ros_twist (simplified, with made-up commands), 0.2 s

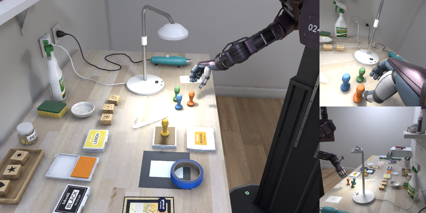R 124 -406 101, 41 -12 -90, -9 -99 10, 37, tips 13 14 105, 18 63 105, 3 64 105, -10 65 102, -23 67 92. Camera 882 260 672, -54 -63 -57, -76 65 0

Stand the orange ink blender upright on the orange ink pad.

twist: {linear: {x: 0.009, y: -0.005, z: -0.021}, angular: {x: 0.00, y: 0.00, z: 0.00}}
gripper: {position: 0.037}
thumb: {thumb_x: 0.000, thumb_y: 0.000, thumb_z: 0.000}
index: {index_x: 0.000, index_y: 0.000, index_z: 0.000}
middle: {middle_x: 0.000, middle_y: 0.000, middle_z: 0.000}
ring: {ring_x: 0.000, ring_y: 0.000, ring_z: 0.000}
little: {little_x: 0.000, little_y: 0.000, little_z: 0.000}
